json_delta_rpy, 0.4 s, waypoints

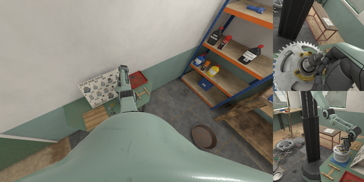R 607 107 144, 8 -4 -100, -89 44 -9, 0, tips 22 41 129, 24 68 131, 8 52 89, -13 48 80. Base. Head -3 58. Camera 99 -4 992, 53 -3 -85, -5 -100 0

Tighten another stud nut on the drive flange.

{"arm": {"position": {"x": 2.6, "y": -1.8, "z": -0.5}, "rotation": {"roll": -0.2, "pitch": 0.0, "yaw": -27.2}, "thumb": {"thumb_x": 1.0, "thumb_y": 10.0, "thumb_z": -4.2}, "index": {"index_x": 0.9, "index_y": -6.8, "index_z": -4.3}, "middle": {"middle_x": 0.0, "middle_y": 0.1, "middle_z": -5.3}, "ring": {"ring_x": 0.0, "ring_y": 0.0, "ring_z": -4.8}}}
